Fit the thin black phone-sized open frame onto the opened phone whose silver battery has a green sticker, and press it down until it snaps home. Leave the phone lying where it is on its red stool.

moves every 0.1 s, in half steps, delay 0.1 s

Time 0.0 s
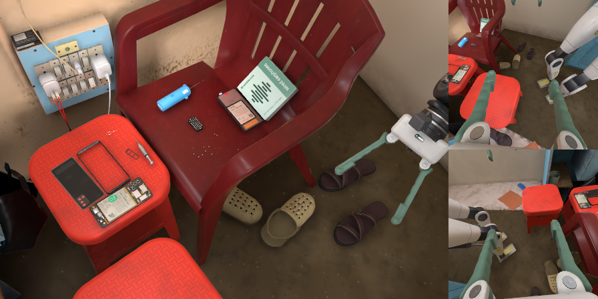C558 R584686337442562447432500574124e635570411 L515685254547562562571515431124e491575158

hold
R485500504500504500500
R463500513500512500500
R437502522500520500500
R415504530500526500500
R400502537500532500500
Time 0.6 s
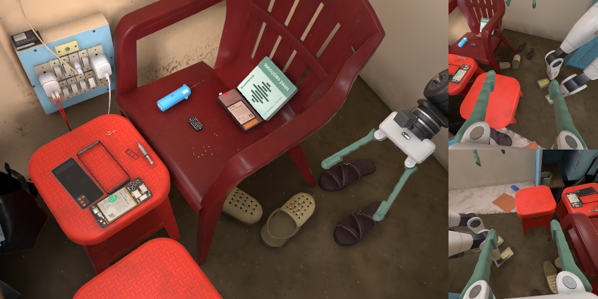C558 R572687341436562455443501582124e633572411 L515685254547562562571515431124e491575158

R396502538502534499500
R396502538502534499500
R396502538502534499500e466528494
R396502538500534500500e459530492
R396504538500534500500
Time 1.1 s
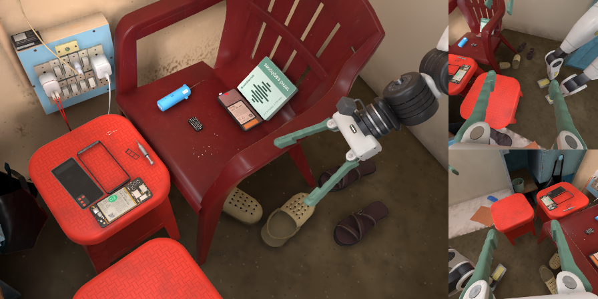C558 R544688351425562477471501596124e625579409 L515685254547562562571515431124e491575158

R397504540502534499500
R399504538502534499500
R396502538502534499500
R398502537502534499500
R399502538502534499500e441532479
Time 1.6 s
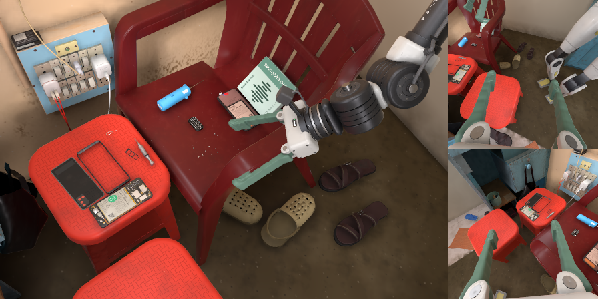C558 R515689362422563501502501600124e613589405 L515685254547562562571515431124e491575158

R399502538502534499500e435530476
R399502538500534500500
R399502538500534500500
R400504537500534497500
R398502537500534497500
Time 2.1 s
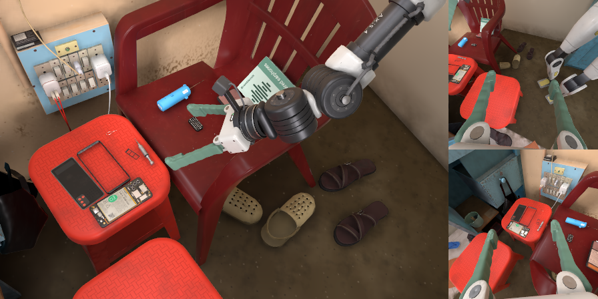C558 R487690372427563525533501594124e596598396 L515685254547562562571515431124e491575158

R400502537502534499500
R400502537502534499500
R400502537502532499500
R402502536500532500500
R412502532499530498500
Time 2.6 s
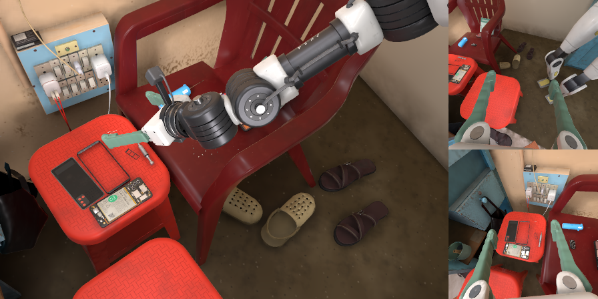C558 R460690383439564547561501579124e574606378 L515685254547562562571515431124e491575158

R425502526499526498500
R436502523502522499500
R446502520502518499500
R455500515500514500500
R472500510500508500500
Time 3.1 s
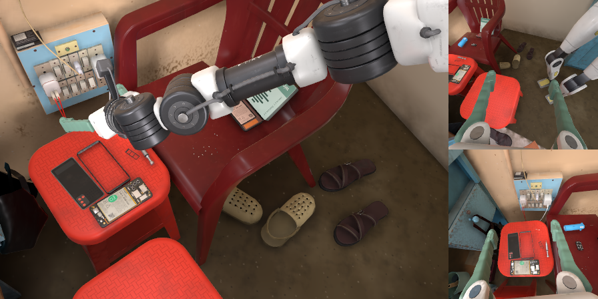C558 R443691389450565557575500566124e553605357 L515685254547562562571515431124e491575158

hold
hold
hold
R500500500
R499502498
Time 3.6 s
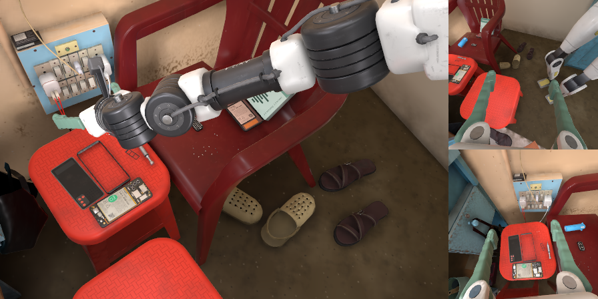C558 R442691389450565558576500565124e551604355 L515685254547562563571515431124e491575158

R502506499e500504503 L500498500
R502510499e501510507 Le496502495
R501516502e501516510 Le494504492
R500518500e499520511 Le492506491
R500520500e500522513 L497498500e491506489
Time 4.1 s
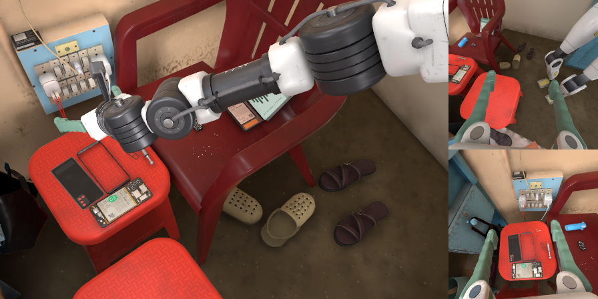C558 R443695389451565558576500565124e551607356 L516685254547562562571515431124e490576156

R500522500e500526513 Le492508488
R500526500e502530514 Le491510486
R501528502e502532514 Le491510486
R500532500e500534513 Le491512486
R498532501500500500500e499536514 Le490512485
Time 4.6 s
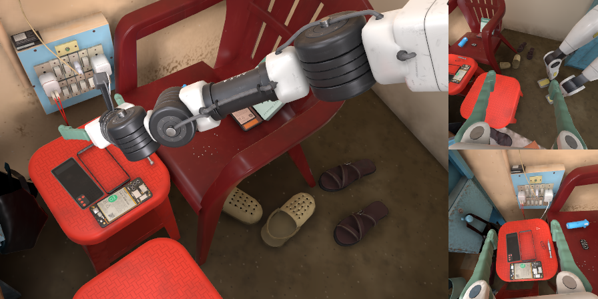C558 R443703389451565558576500565124e552615359 L515684254547562563571515432124e488579153

R500536500e499540514 Le490514485
R498536501e500540513 Le491514484
R500540500e501542510 Le493516485
R499540498e499542508 Le493516485
R498540501e498540507 Le496516485
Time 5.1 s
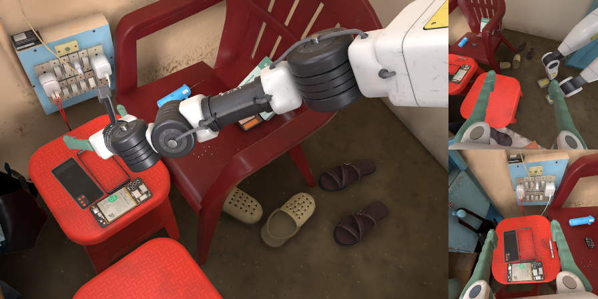C558 R443713389451565558576500565124e551626362 L515684254547562562571515432124e486583149

R498542501e495540504 Le496516485
R500544500e497540503 Le497516487
R500546500e496540501 L502500499e497516487
R500542500e497538503 Le495516488
R499538498e497538505 Le497516490
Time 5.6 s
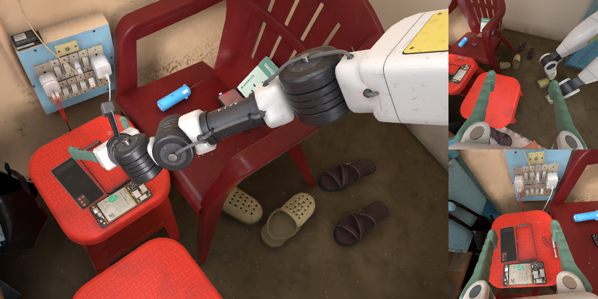C558 R443725389451565558576500565124e550637363 L515684254547562563571515432124e485587145

R500538500e498538507 Le497518490
R501540502e498538507 Le497518490
R500538500e498538507 Le497518490
R497538500e498538507 L500502500e497518490
R497538500e498540507 Le497518490
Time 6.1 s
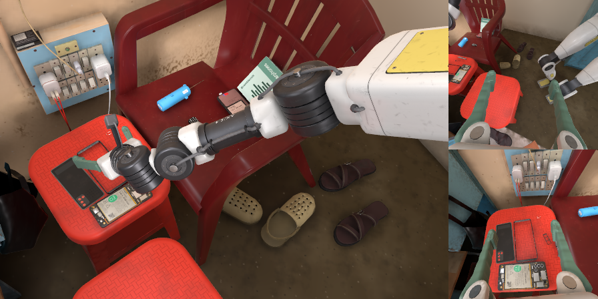C558 R442735389451565558576500565124e550647364 L515684254547562563571515432124e484592142

R500538500e498540510 Le497518490
R500536500e500538513 Le498518488
R500534500e500538516 Le498520488
R500530500e501538517 Le497520490
R498526501e500532513 Le496516493
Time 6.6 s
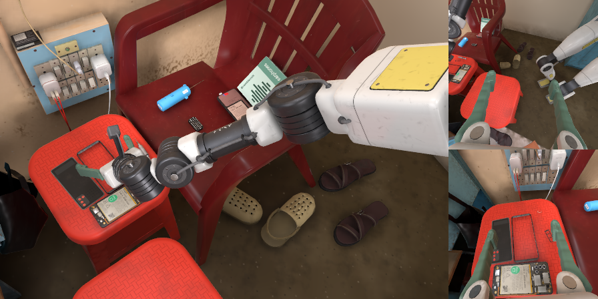C558 R442745389451565558576500565124e550658368 L515684254547562562571515432124e483597139

R498524501e498526507 Le498514494
R500520500e497520505 L500502500e499512496
R502518499e498518504 Le497510497
R500516500e498514504
R501512502e498510504
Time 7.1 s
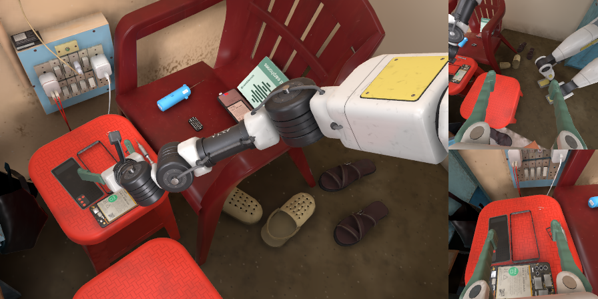C558 R442750389451565558576500565124e549663370 L515685254547562563571515431124e483600137

R500506500e500506503
Re498502501
hold
hold
R485514510501500502461
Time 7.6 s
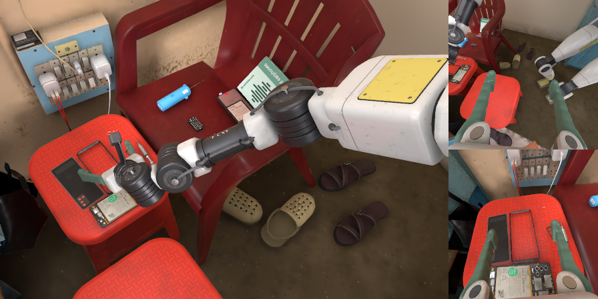C558 R442751389451565558576500565124e549664370 L515684254547562563571515431124e483600137

R472528516
R473536515
R485538510500498500500
R494532505
R498522501
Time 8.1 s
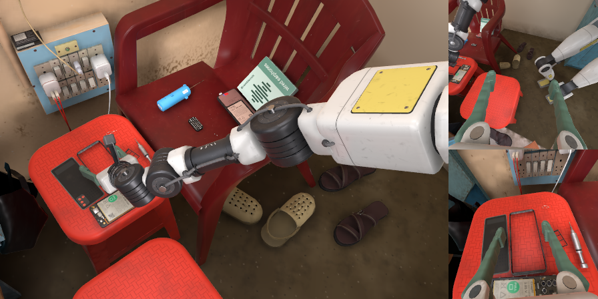C558 R437759393450564558576500566085e542665358 L515685254547562562571515431124e483600137

R500512500
R502506499
hold
R503502500500500500488
hold
hold
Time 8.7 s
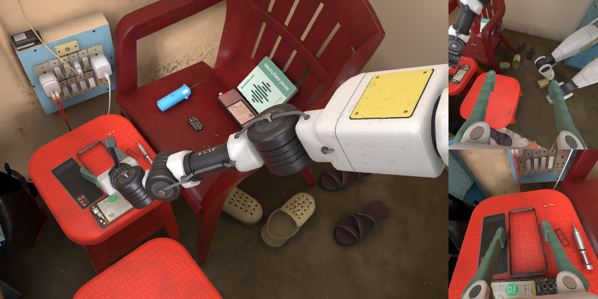C558 R437760392449564558575501566076e541666356 L515685254547562563571515431124e483600137

hold
hold
hold
R500480500
R502458499500496500500
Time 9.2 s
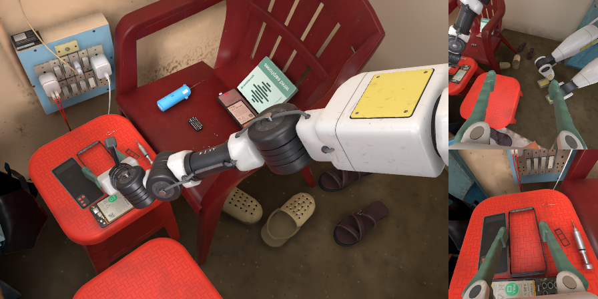C558 R437758392449564558575500566074e542665358 L515685254547562563571515431124e483600137

R501454492500484500500
R507468484500472500500
R509478477500466500500
R511486475500464500500
R508488475500462500500
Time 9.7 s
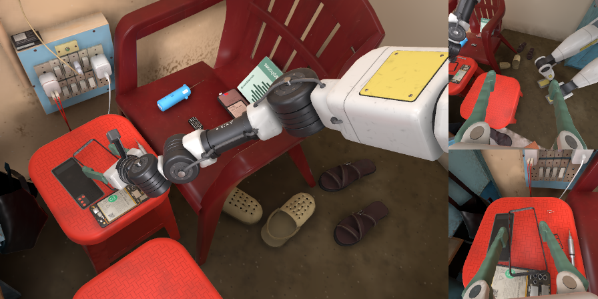C558 R439750387436564542555500584074e553661378 L515685254547562563571515431124e483600137

R509488477498462501500
R511488475498462501500
R511490475500462500500
R511494475500462500500
R512496477500464500500
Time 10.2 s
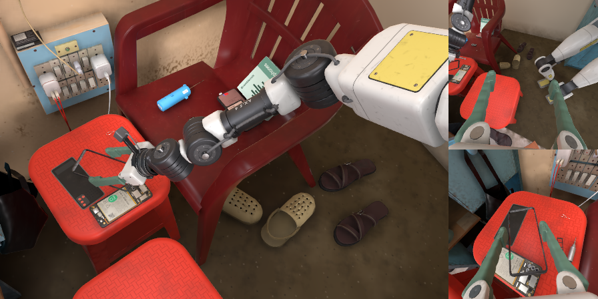C558 R442748381425563520526500597074e560655389 L515685254547562563571515431124e483600137

R513498476500464500500
R512498474498462501500
R512502477497462500500
R512504477499462498500
R513508476500462500500
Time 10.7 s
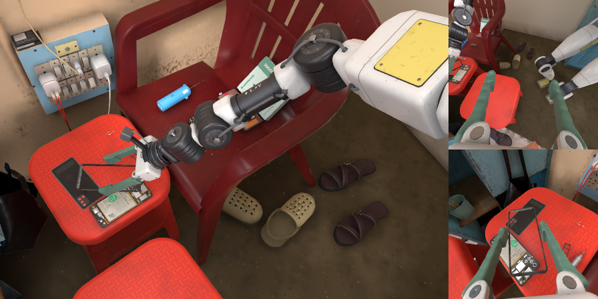C558 R446748374423564491488500599074e563651395 L515685254547562563571515431124e483600137

R515510474500464500500
R513510476500464500500
R513510476500462500500
R513514476500464500500
R513512476500466500500
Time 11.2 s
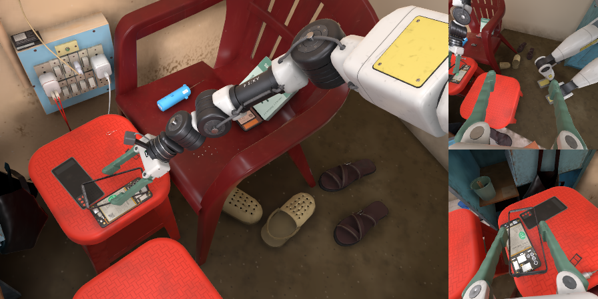C558 R449751368430563468458500591074e561649394 L515685254547562563571515431124e483600137

R512510480500470500500
R511508485499474498500
R508506488499482498500
R503504495500490500500
R502506496500494500500
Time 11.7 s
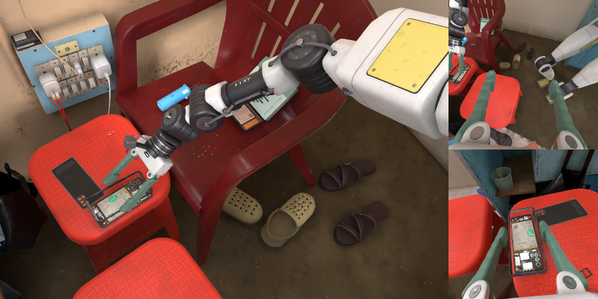C558 R452753364438563454440500580074e556650391 L515685254547562562571515431124e483600137

R502506496500496500500
R500510497
R500512500500498500500
R500514500
R500512500
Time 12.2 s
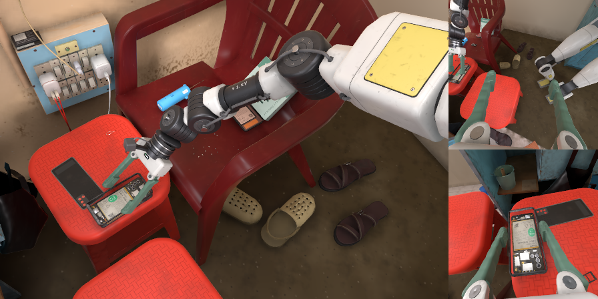C558 R452756363439563452438500579074e555652388 L515685254547562563571515431124e483600137

R500508500
hold
hold
R500500500
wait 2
R497506503496500495500
R495508504494500490500
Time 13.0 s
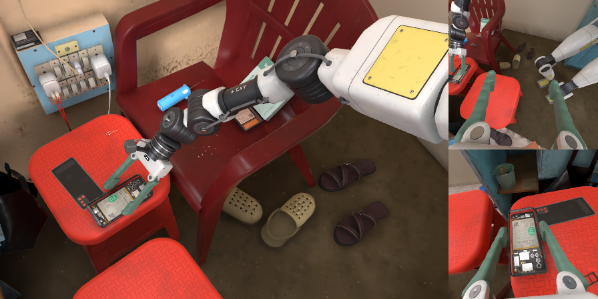C558 R452757364440563451438502579074e554653386 L515685254547562563571515431124e483600137

R496508501495500491500
R498508501
R504508502
R507502505
R505500503498500501500
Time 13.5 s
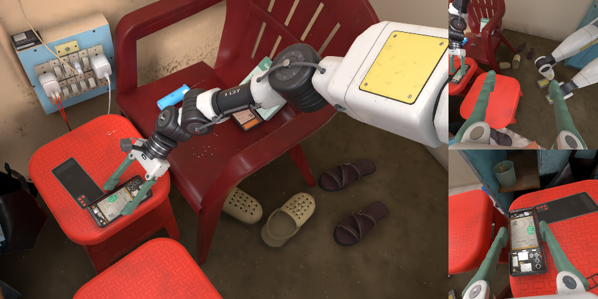C558 R452759364442565450438506579074e552654383 L515685254547562562571515431124e483600137

R504502499497500503500
R503502495
R502500496
R502502496503500503500
R502504496504500505500
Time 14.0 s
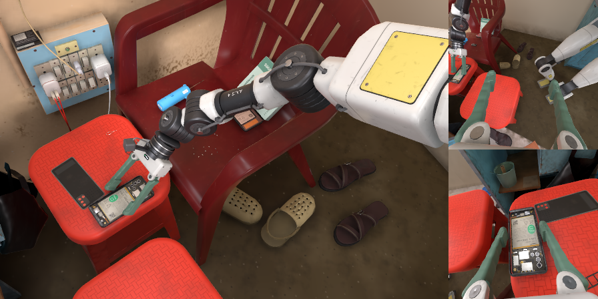C558 R452759364441563449438506579074e553655384 L515685254547562563571515431124e483600137

R502506496507500505500
R502506499507500505500
R500504500
hold
hold
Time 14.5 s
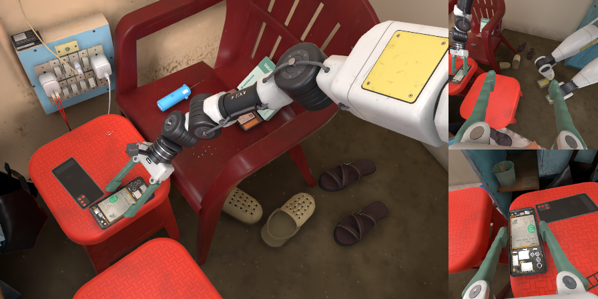C558 R453760363439563452438500579074e554655385 L515685254547562563571515431124e483600137

hold
hold
R500502500500500500510
hold
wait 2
R498494501
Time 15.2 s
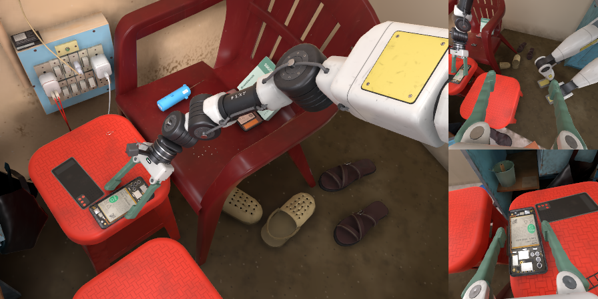C558 R453760363439563452438500579085e554655384 L515685254547562563571515431124e483600137

R498484501502502499500
R498484501503502497475
R500492500
hold
hold
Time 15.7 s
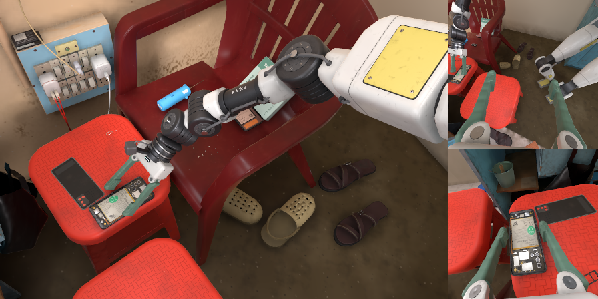C558 R453758363439564453439500579060e555653387 L515685254547562563571515431124e483600137

hold
hold
R500502500
R502508499
R503514497
R504520499
